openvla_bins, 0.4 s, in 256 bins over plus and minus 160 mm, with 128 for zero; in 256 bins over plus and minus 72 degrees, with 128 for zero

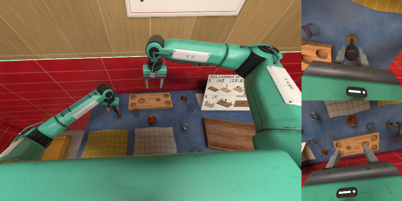R 18 -84 563, 0 60 80, -100 3 -2, 66. L -266 67 756, 0 59 81, -100 4 -2, 33. Base. Camera 748, 0 -60 -80

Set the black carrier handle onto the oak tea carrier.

174 177 152 128 128 128 153 132 112 111 128 127 127 54 128 128 128
